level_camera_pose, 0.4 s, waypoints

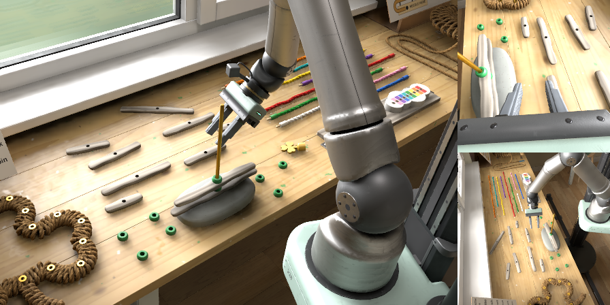R 21 752 940, -59 73 -34, -49 0 87, 37. Base. Camera 1617, 4 65 76, 100 -7 0
R505688485441573466451500587037 B500500500

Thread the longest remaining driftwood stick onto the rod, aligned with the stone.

R485694518434573483476500597037
